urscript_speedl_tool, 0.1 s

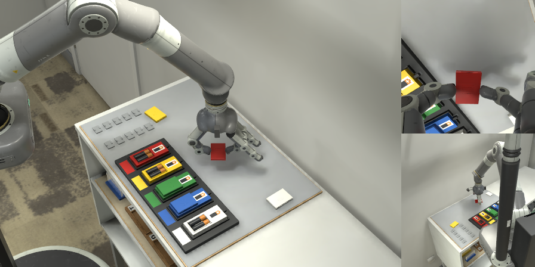R 26 1176 1151, 3 100 0, 100 -3 -1, 39, tips 0 -33 158, 30 114 166, 0 30 160, -30 116 164. Base. Camera 1248, -2 69 72, 100 2 0

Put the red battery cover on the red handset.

speedl(in_tool([-0.022, -0.279, -0.012, -0.03, 0.01, 1.20]), a=5)
rq_move(194)
set_thumb([0.000, 0.000, 0.000])
set_index([0.000, 0.000, 0.000])
set_middle([0.000, 0.000, 0.000])
set_ring([0.000, 0.000, 0.000])
set_base([0.000, 0.000, 0.00])
